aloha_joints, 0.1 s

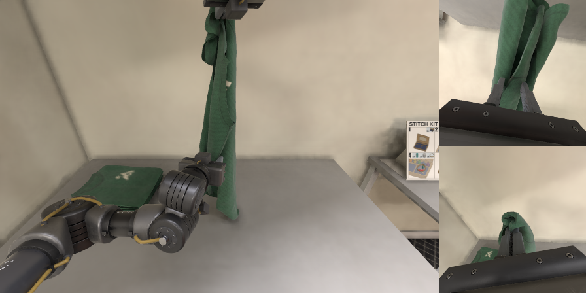R joints 147 6 -108 74 -54 -4 -28, 667 -4 709, 92 25 -30, 26 -97 0, 3. L joints 70 14 -86 118 72 -88 9, 616 19 343, 93 -25 -26, 26 96 0, 34. Torso joints 741. Base. Head 0 30. Camera 141 0 662, 87 0 -50, 0 -100 0
[1.228, 0.246, -1.506, 2.065, 1.261, -1.532, 0.163, 0.31, 2.561, 0.103, -1.885, 1.286, -0.936, -0.069, -0.489, 0.03, 0.741, 0.000, 0.000, 0.000, -0.001, 0.524]

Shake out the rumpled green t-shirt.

[1.229, 0.246, -1.507, 2.065, 1.261, -1.533, 0.164, 0.31, 2.561, 0.104, -1.885, 1.287, -0.935, -0.070, -0.490, 0.00, 0.741, 0.000, 0.000, 0.000, -0.001, 0.523]
